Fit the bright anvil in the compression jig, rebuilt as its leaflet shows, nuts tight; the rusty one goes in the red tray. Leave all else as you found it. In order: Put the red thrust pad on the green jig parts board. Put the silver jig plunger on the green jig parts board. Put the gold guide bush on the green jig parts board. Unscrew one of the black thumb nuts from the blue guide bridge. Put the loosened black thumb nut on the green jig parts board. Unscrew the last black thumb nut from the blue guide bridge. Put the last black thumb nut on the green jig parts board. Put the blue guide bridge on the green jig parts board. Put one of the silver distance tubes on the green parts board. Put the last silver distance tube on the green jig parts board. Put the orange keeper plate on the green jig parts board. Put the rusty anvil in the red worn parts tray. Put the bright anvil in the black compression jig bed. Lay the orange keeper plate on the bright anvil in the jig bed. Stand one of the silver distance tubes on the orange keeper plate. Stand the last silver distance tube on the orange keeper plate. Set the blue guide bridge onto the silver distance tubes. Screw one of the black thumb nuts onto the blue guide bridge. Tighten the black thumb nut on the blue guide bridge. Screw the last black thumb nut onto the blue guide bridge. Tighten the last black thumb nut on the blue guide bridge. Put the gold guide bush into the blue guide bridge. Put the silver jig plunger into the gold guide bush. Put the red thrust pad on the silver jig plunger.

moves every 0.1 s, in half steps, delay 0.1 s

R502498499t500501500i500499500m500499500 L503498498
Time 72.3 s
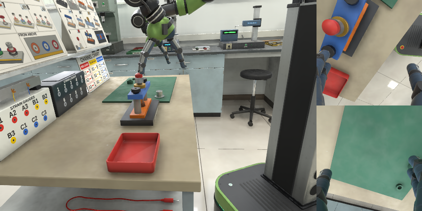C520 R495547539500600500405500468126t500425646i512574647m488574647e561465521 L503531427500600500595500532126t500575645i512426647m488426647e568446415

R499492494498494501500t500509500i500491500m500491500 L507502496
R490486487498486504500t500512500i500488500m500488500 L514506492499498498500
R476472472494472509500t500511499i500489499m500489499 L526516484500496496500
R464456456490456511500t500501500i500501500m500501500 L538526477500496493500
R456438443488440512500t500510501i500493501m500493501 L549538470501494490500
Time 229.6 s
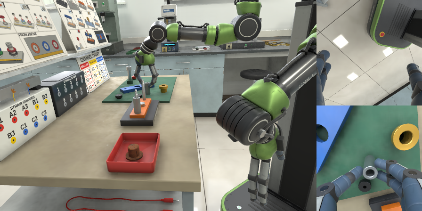C520 R485562489500600500594500465017t500482646i512517647m488517647e588506477 L567591360529595510568472568126t500575645i512426647m488426647e603491366

R502496499499500498500t500513493i500489495m500491495
R500492500498500497500t500513494m500491496
R500484500t500513495i500488496m500490497
R501476497
R501458483
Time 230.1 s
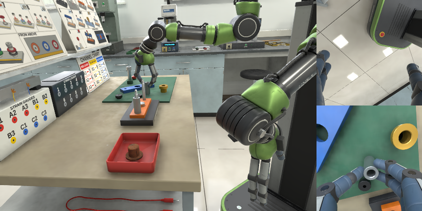C520 R485561489502600499594498465013t500485644i512516646m488515646e587506477 L567591360529595510568472568126t500575645i512426647m488426647e603491366

R500442462500502500500t500513495i500487495m500489496
R501430436
R499426414
R499424402
R498426401499500498500
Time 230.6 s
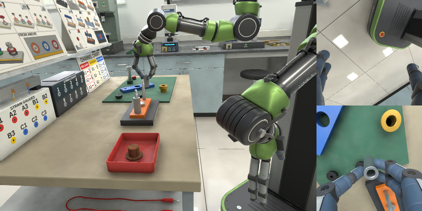C520 R484549479502600499593498464013t500485644i512515647m488515646e585506476 L567591360529595510568472568126t500575645i512426647m488426647e603491366

R498426401
R497428403
R499440414
R501458429
R501484452
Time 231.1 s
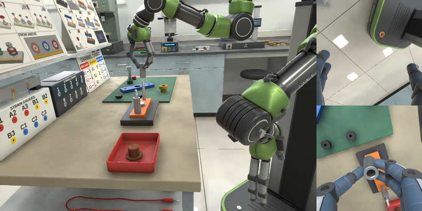C520 R483533457502600499593498464013t500485644i512515647m488515646e578505473 L567591360529595510568472568126t500575645i512426647m488426647e603491366

R502504473
R501510490
hold
hold
hold
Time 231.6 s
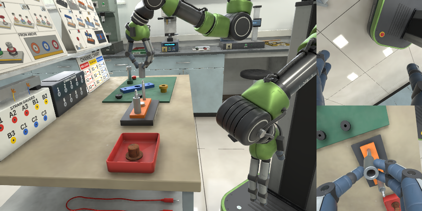C520 R483533450503600499593497464013t500485644i512515647m488515646e575505471 L567591360529595510568472568126t500575645i512426647m488426647e603491366

R503502501501502497500
R503506501500502496500
R503512501499500494500
R503516501500500496500
R501520502
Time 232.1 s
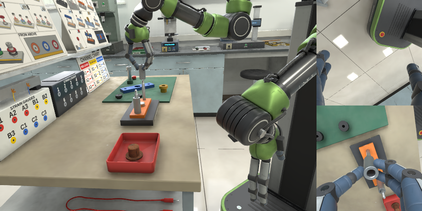C520 R483535450506600498593494464013t500485644i512515647m488515646e575504471 L567591360529595510568472568126t500575645i512426647m488426647e603491366

R501524502
R503526501
R504530500
R502542499500500500500
R503558501
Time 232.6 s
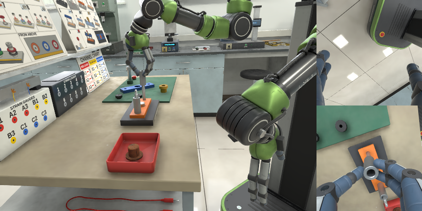C520 R483541451506600499593494464013t500485644i512515647m488515646e576505471 L567591360529595510568472568126t500575645i512426647m488426647e603491366

R503566501
R503564501
R503548501
R503530501
R503512501
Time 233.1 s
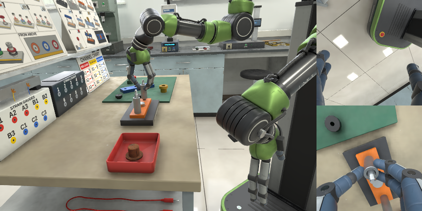C520 R483554450507600499593493464013t500485644i512515646m488515646e578505472 L567591360529595510568472568126t500575645i512426647m488426647e603491366

R503504501
hold
Ri500486494
hold
Rt500509497i500490496m500491497
R501496502t500503499i500497499m500497499
R501494502t500499500i500501500m500501500
R501494502t500498500i500502500m500502500
R503490501t500497500i500503500m500503500
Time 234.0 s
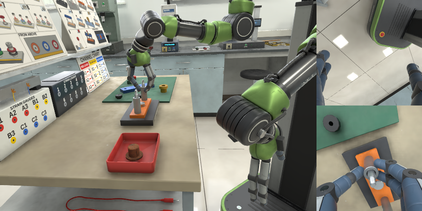C520 R483555451506600499593494464016t500483645i512517647m488517647e578505472 L567591360529595510568472568126t500575645i512426647m488426647e603491366

R503482501t500496500i500504500m500504500
R503468501t500488501i500512500m500513500
R500446504500502500500t500480501i500520500m500520500
R498428513500504500500t500481501i500519500m500519500
R494430536500512500500t500487500
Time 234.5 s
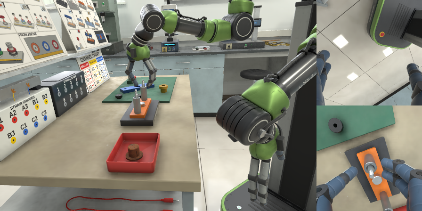C520 R483548451506600499593494463047t500467646i512532647m488532647e577505472 L567591360529595510568472568126t500575645i512426647m488426647e603491366

R490448565502520499500
R485480594502530499500
R481508610503534501500
R479530619504536502500
R479540619505538504500
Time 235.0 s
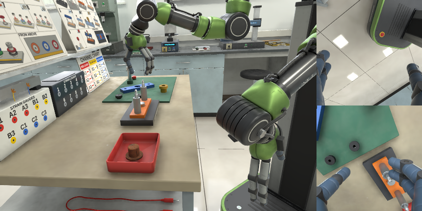C520 R480542469506600498584494446065t500458646i512540647m488541647e575505474 L567591360529595510568472568126t500575645i512426647m488426647e603491366

R479546616505538504500
R480550613503536505500
R480552613503536505500
R482552612504536507500
R482550605504534507500
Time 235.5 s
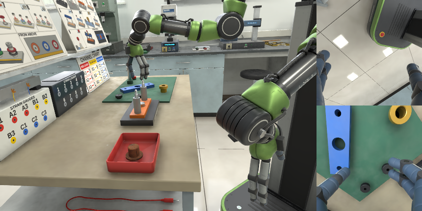C520 R474553495503600498565497424065t500458646i512540647m488541647e571504477 L567591360529595510568472568126t500575645i512426647m488426647e603491366

R485546594503530505500
R489540566502522503500
R495532538
R498518515501506502500
R501506506
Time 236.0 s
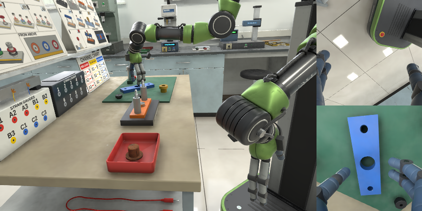C520 R471563511501600499550499414065t500458646i512540647m488541647e565502481 L567591360529595510568472568126t500575645i512426647m488426647e603491366

hold
hold
hold
R503506498
R502514496
R502520496
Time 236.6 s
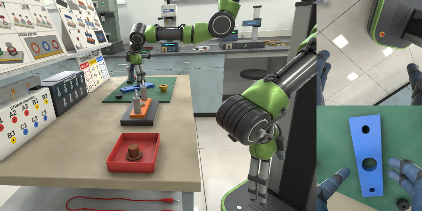C520 R471564512500600500550500413065t500458646i512540647m488541647e565502481 L567591360529595510568472568126t500575645i512426647m488426647e603491366

R502522499
R502520499501498502500
R502516499
R502508499
hold
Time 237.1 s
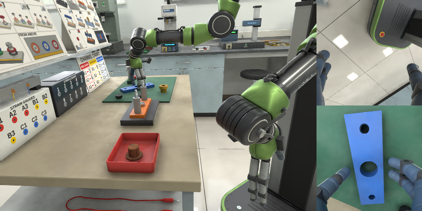C520 R471569511500600500550500414065t500458646i512540647m488541647e565502481 L567591360529595510568472568126t500575645i512426647m488426647e603491366

hold
hold
R504502500t500508500i500492500m500492500
R506504501t500512500i500488500m500488500
Rt500512500i500488500m500488500
Rt500503500i500498500m500498500
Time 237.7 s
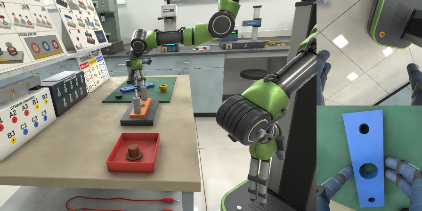C520 R471570511500600500550500414049t500466646i512533647m488533647e565502481 L567591360529595510568472568126t500575645i512426647m488426647e603491366

Rt500510497i500493498m500494498
Rt500520493i500485496m500486496
R502494499499500498500t500526490i500480494m500480494
R502486499
R502472496497500499500t500526491i500478494m500478494
R506458487498496501500t500525492
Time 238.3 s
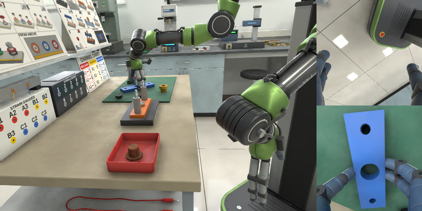C520 R471569511501600500550499414044t500470644i512531646m488531646e565502481 L567591360529595510568472568126t500575645i512426647m488426647e603491366

R512444462500488500500
R520432436500478500500
R526426416500472500500
R530428404500468500500
R530430400500466500500
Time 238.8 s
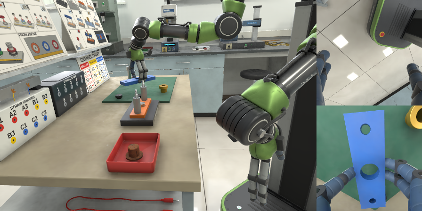C520 R474556500500600499562499421044t500470644i512531646m488531646e570504479 L567591360529595510568472568126t500575645i512426647m488426647e603491366

R529430398498466501500
R532432399497464499500
R532434399499464498500
R533442393499464498500
R533450389500462500500
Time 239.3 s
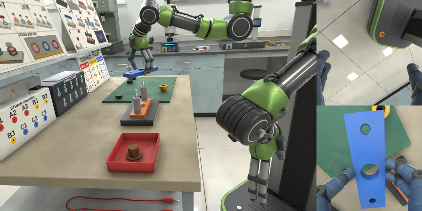C520 R481542477501600500581499441044t500470644i512531646m488531646e578505476 L567591360529595510568472568126t500575645i512426647m488426647e603491366

R535464385498462501500
R534474383498460501500
R535486380499460498500
R536494382499460498500
R533498389499462498500
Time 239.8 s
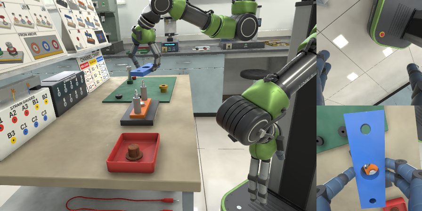C520 R488536451501600500595499468044t500470644i512531646m488531646e582506474 L567591360529595510568472568126t500575645i512426647m488426647e603491366

R531502401499466498500
R522508428499474498500
R515514456498484501500
R506510480
hold
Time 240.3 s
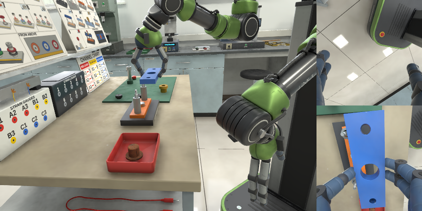C520 R493538433501600501599499488044t500470644i512531646m488531646e582506472 L567591360529595510568472568126t500575645i512426647m488426647e603491366

R502498499
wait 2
R489498502499500498500
R473498505
R451500509
R441504510
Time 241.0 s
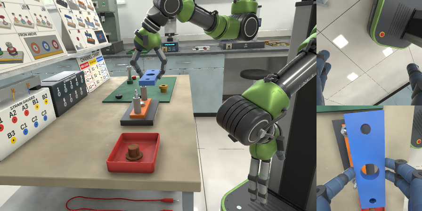C520 R491539433502600500599498489044t500470644i512531646m488531646e581505471 L567591360529595510568472568126t500575645i512426647m488426647e603491366

R451514509502500499500
R470524504
R489528502
R501528502
R503526501
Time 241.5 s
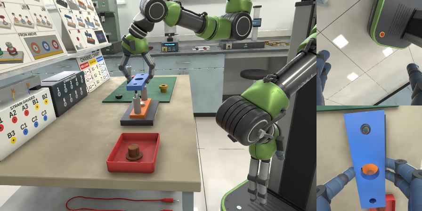C520 R481543434503600500599497489044t500470644i512531646m488531646e574504469 L567591360529595510568472568126t500575645i512426647m488426647e604491366

R504526500
R502524499
R503520501
hold
R503502501
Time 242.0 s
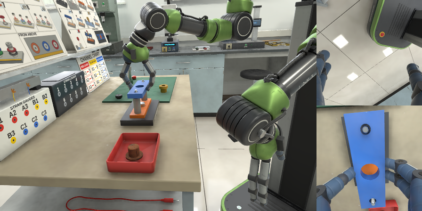C520 R482550434503600500599498489044t500470644i512531646m488531646e575504469 L567591360529595510568472568126t500575645i512426647m488426647e603491366

Rt500524493i500477493
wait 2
Rt500513497i500488498m500489498
R501496502t500501500i500500501m500500501
R501494502t500499500i500502500m500502500
R503492501t500498500i500502500m500502500
